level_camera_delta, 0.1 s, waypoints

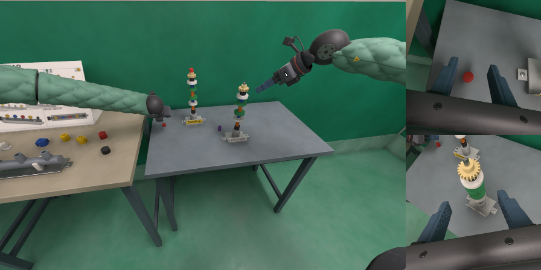R 234 239 583, -55 71 45, 63 0 77, 69. L -226 477 737, -7 71 70, 99 0 11, 45. Camera 545, 0 64 77, 100 0 0

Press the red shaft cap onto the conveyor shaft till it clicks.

R584502431500500500511 L499501501500501500500
